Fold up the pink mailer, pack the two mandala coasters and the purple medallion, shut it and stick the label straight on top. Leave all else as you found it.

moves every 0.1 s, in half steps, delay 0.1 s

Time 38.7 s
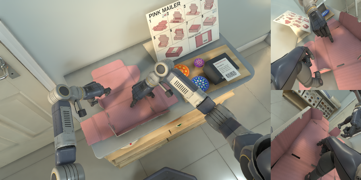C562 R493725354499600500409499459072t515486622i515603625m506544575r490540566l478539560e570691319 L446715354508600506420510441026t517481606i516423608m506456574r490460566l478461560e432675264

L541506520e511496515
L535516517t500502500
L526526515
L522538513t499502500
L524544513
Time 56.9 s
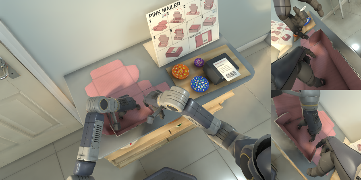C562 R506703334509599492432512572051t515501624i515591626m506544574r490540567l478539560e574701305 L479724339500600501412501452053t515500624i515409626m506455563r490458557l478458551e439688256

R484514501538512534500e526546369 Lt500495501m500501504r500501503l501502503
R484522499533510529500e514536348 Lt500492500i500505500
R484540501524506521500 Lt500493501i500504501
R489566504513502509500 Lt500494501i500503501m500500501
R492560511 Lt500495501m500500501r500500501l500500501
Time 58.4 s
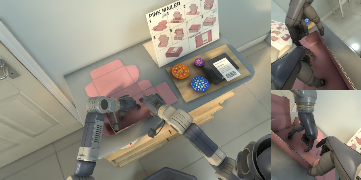C562 R500711339484597521440474576051t515502625i515592626m506544574r490540567l478539560e577710270 L479724339500600501412500452053t515500624i514408625m506456571r490460563l479460556e439688256

R500448498t500499500e513490578 Lm500500501
R500466500e509490559 Ll500500501
R500486500e503496527 Lm500500501
Lt500498501i500501501
Lm500500501r500500501
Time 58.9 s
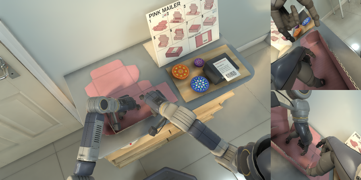C562 R500701338484597521440474576052t515501625i515592626m506544574r490540567l478539560e579709284 L478724339500600501412501452053t515500624i515408625m506456572r490460564l478460558e439688256

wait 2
Lt500495500i500503500
R499504506 Lt500492500i500505500m500500498r500500498l501500499
Li501506501m500500497r500500497l501500498
R499502504 Lt501493501i501505501m500500497
Lt500495501i500504501m500500497r500499498l500500498
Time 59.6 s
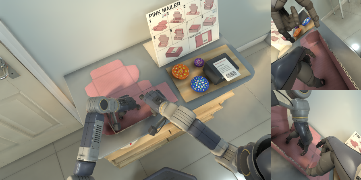C562 R500702338484597520440474576052t515501625i515592626m506544574r490540567l478539560e579709284 L478724339500600501412501452053t515500624i515408625m506456571r490460563l479460557e439688256

Lt500496501i500503500m500500499l500500499
Li500502500
R505502525498486498500t500504498i500493493 Lt500497500m500500502r500500501l500500501
R515502560497464493500t500509492i500489486 Li500501501r500501502l500500502
R525502589497446493500t500512484i501488483 Lm500500502
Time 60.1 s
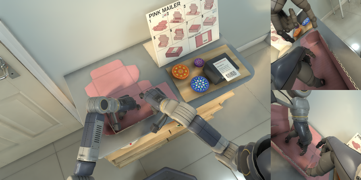C562 R501702342484597518434476571046t515504624i515586622m506544574r490540567l478539560e580708286 L479724339500600501412501452053t514500624i514408625m506456570r490459562l479460556e439688256

R529502602497438493500t501510485i500497493 Lm500500502
R523510600497436493500t500504492i500497496 Lr500500501l500500501
R512522594498434491500t499502499i500498499r500500499 Lt500498501i500501500
R496538583497436493500t499507500i501491497m500500498r500500497l501501498
R482552570497440493500t500503499i500498500m500500499r500500499l500500499 Lr500500501
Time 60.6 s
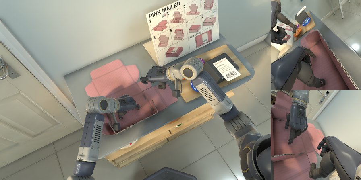C562 R506706367485599506404484521029t515516609i516577609m506544574r490540566l479539560e589695311 L479724339500600501412501452053t515500624i515409626m506456572r490460564l478460558e439688256

R476558556497446493500t501500497i500502499m500500501r500500501 Lm500500501
R476554546499454496500t501497498m500500501l500500501
R480550541499460496500
R481546535499466496500
R488540520500480498500
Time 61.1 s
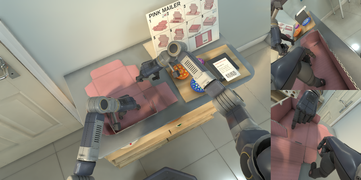C562 R500720381490599497403489476028t516517607i516577607m506544574r490540566l478539559e576679329 L479724339500600501412501453053t515500624i515409625m506456573r490460565l478460558e439688256

R497534505
R502534500502500498500
R500532498
R496520497
R491508496500500500500 Lm500500499
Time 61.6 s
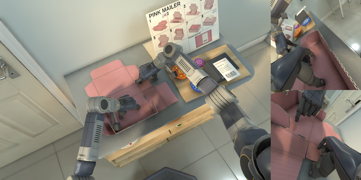C562 R499729382491600497405490471028t516517607i516577607m506544574r490540566l478539559e569677331 L479724339500600501412501452053t515500624i515409625m506456573r490460565l478460558e439688256

R487506493
R487504493
R493498496
R496492497t500501500
R504492501
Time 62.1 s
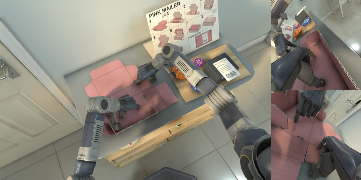C562 R497728381491600498405491471030t516516607i516577607m506544574r490540566l479539559e569677331 L479724339500600501412501453053t515501624i515409625m506456572r490460565l478460558e439688256

R509498504
R509508506e505494503
R504514503
R498510500
R493506496
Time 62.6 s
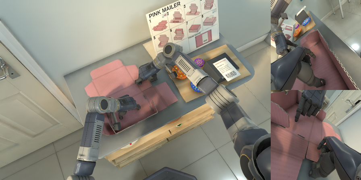C562 R499729382491600498405490471028t516517607i516577607m506544574r490540566l478539559e570676332 L479724339500600501412501452053t515500624i515409625m506456572r490460565l478460558e439688256

R489506494
R489504494
R491494494
R493482495
R491474494
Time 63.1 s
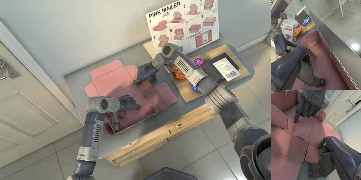C562 R497728381491600498405491471029t515516607i516577607m506544574r490540566l479539559e569676331 L479724339500600501412501453053t515501624i515409625m506456572r490460565l478460558e439688256

R489474494t501501499 Lr500500499
R491484496 Lt500496500
R493494496t502502498 Li500501500
hold
Rt501503498
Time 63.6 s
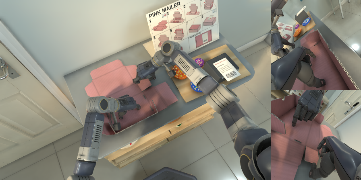C562 R496723381491600498405491471030t516516607i516577607m506544574r490540566l478539559e570676332 L479724339500600501412501453053t515501624i515409625m506456572r490460564l478460558e439688256

Lt500497501i500500501
R491494494
R484482491t501502499 Lr500500501
R474472487 Lt500495501i500501500
R467470483t502502499 Lt500491501i500505500m500500499r500500499
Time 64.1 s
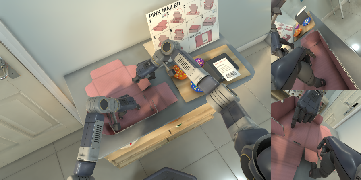C562 R495720380491600498405491471028t516517607i516577607m506544574r490540566l478539559e570675332 L479724339501600501412501453053t515501624i515409626m506456572r490460564l478460558e439688256

R463476480 Lt500487501i501510500m500500497r500500497l501500498
R462484478t501501499 Lt501486501
R460492478 Lt501488501i501508501m500500497r500500497l501499498
R458500477t501499500 Lt501491501i501505501m500500497r500500497l500500498
R457500479 Lt500493501i500504501m500500497l500500498
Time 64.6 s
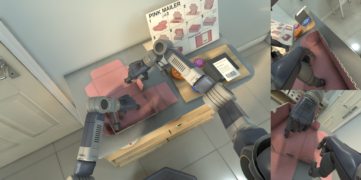C562 R486714375491600497405491470026t517519606i516577607m506544574r490540566l478539559e567674333 L479724339500600501412501452053t515500624i515409625m506456569r490460561l479460556e439688256

R459504480t500498500e484498501 Lt500494500i500503500m500500499r499499499
R465514483 Li500504500m500500501
R472524488 Lt500493501i500505501
R476534489t499499500 Lt500494501i500504501
R476544489 Lt500495501i500503501r500500501l500500501
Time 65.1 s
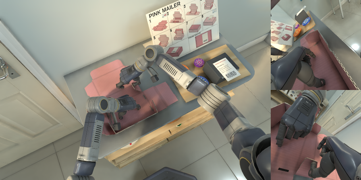C562 R477718371491600497405491471028t517517606i516577607m506544574r490540566l479539559e562674332 L479724339500600501412501452053t515500624i515408625m506456568r490459560l479460554e439688256

R480544490t499499500 Lt500496500i500502500m500500501r500500502
R487530493 Lm500500502r500500502l501500502
R494516499 Lm500500502r500500502
Lt500497501i500501501m500500502r500500502l501501502
Lm500500502
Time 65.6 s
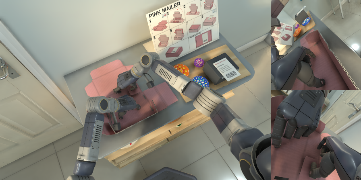C562 R473726369491600497405491471029t516517607i516577607m506544574r490540566l479539559e558676330 L478724339500600501412501452053t515500624i515408625m506456570r490459562l479460556e439688256

Lr500500501
Lr500500501
Lt500493501i500505500
R500502500 Lt501488501i501509500m500500498r500499498l500499498
Lt501487501i501511500m500500497r500500497
R500502498 Lt501489501i501509501r500500497l501500498
Lt500491501i500506501m500500497r500500497l500499498
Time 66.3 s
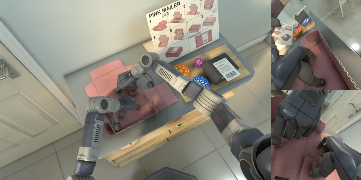C562 R473726369491600497405490471029t516517607i516577607m506544574r490540566l478539559e558677330 L479724339500600501412501452053t515500624i515409625m506456570r490459562l479460556e439688256

Lt500493501i500504501m500500497l500499498
Lt500494500i500503500m500500498r500499499
R502498502t500502500i500497500 Lt500495500m500500501r500499501l500500501
R507486505t501505500i501495500
R516472509 Lt500495501i500503501m500500502r500500502
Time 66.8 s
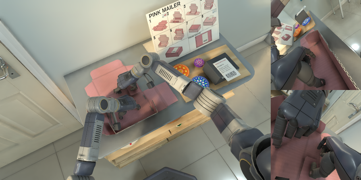C562 R473726368491600497405491471028t516517607i516576607m506544574r490540566l478539559e558677330 L479724339500600501412501452053t515500624i515408625m506456566r490459559l478459554e439688256

R535470519t501504500i501495500 Lt500496501i500502501m500500502l501501501
R552476527i500495500 Lm500500502r500501502l501501502
R544488523500498498500i500495501 Li500501500m500500502
R524498515501496496500t500501500i500495501 Lt500497500m500500502r500501502
R516504513501496494500t500503500i500495500 Lm500500502l500500501
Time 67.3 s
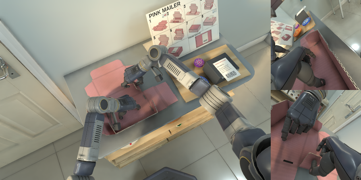C562 R482719373491600498405491470018t517523607i517568608m506544574r490540566l478539559e564676332 L479724339500600501412501452053t515500624i515409625m506456570r490459562l479460556e439688256

R516504513502496492500t500504500i501494500
R518506514502494492500t501504500i501494500 Lt500497501m500500501r500500501l500500501
R518504514501494494500t501504500i501495500 Lm500500501
R516504513503496495500t500504500i500494500
R514506511503496495500t500504500i501494500
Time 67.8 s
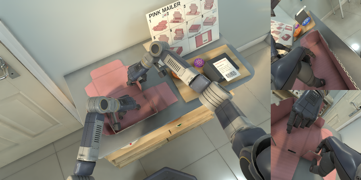C562 R487720377497600499406497466009t518528607i518560608m506544574r490540566l478539560e563672333 L479724339500600501412500452053t515500624i515408625m506456572r490460564l479460558e439688256

R509504506501498496500t500504500i501494500e501488506
Rt500504499i501494499 Lr500500501l500500501
Rt500504499
Rt500504500
Rt500499500 Lm500500501
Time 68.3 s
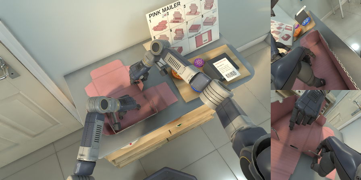C562 R490721378500600500407500464000t517534606i519552608m506544574r490540566l479539559e563671334 L479724339500600501412500452053t515500624i515408625m506456572r490460565l478460559e439688256

Rt501506497i501493496m500500499r500500498l500500499
Rt502514492i503486490m500500497r500500497l501500497
Rt503520488i505482486m500500497r500500497
Rm500500497r500500497l501501497
Rt503519488i505481485m500500497r500500497
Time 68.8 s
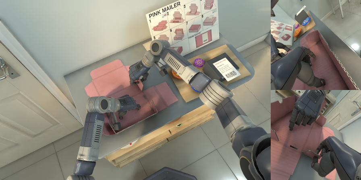C562 R489721378500600500407500464000t518536606i519551608m506544571r490540563l479539557e563671334 L479724339500600501412500452053t515500624i515408625m506456573r490460565l478460559e439688256

Rm500500497r500500497l500500498
R504500501502500500500m500500497r500500497l500500498
R510494492511500504500m500500497l500500498
R516486479524500511500m500500497r500501497l500501498
R523484466534502515500
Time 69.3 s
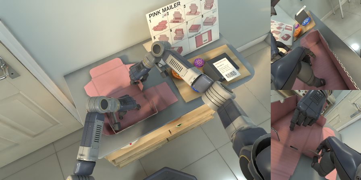C562 R490719377496600506407499463000t518537606i519551608m506544567r490540559l479540553e566673333 L479724339500600501412500453053t515500624i515408625m506456573r490460565l478460559e439688256

R527488458535502517500t502518488i505480484m500500497l500501498
R528496453537500520500r500501499
R527508448539500520500
R527522446539500518500e552574394
R524534452537500518500t505517489i505480483m500501499r499501499
